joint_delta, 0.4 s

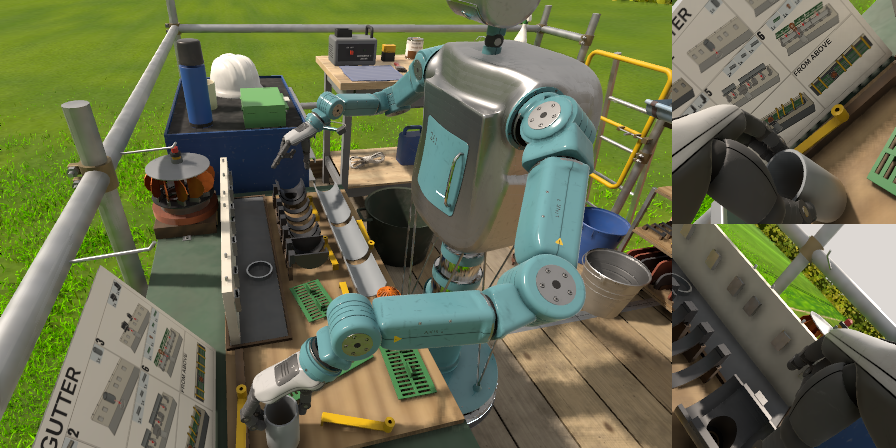R joints -4 56 1 124 46 -48 13, 455 -325 905, 24 8 -97, 92 29 25, 72, tips 15 -12 123, 16 106 124, 6 44 74. L joints 44 49 -34 72 51 -53 8, 593 431 845, 0 1 -100, -100 1 0, 49, tips 15 -15 124, 21 -79 125, 4 -79 125. Torso joints 313. Base. Camera 616 786 1456, -22 -79 -57, -97 25 4

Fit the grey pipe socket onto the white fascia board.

Rt500500500i500500500m500500501 L506540485649509431553486t501484498i499511499m500506499 B500500500
